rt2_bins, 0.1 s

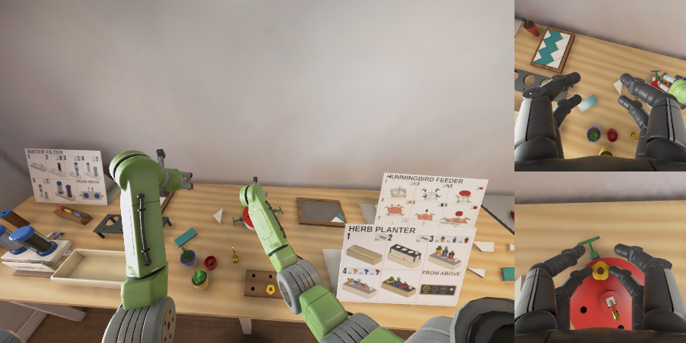R 701 -23 90, 62 -7 -78, -11 -99 1, 38, tips 18 -27 147, 18 27 146, -18 20 149, -18 -20 149. L 569 259 334, 64 8 -77, 13 -99 0, 54, tips 18 35 147, 18 -35 147, -18 -36 147, -18 36 147. Base. Camera 119 -3 763, 76 -4 -65, -5 -100 0

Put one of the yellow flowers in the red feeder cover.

0 128 128 126 128 128 128 177 128 128 128 128 128 128 128 128 128 128 128 128 128 128 128 128 128 128 146 128 128 128 128 128 128 128 128 128 128 128 128 128 128 128
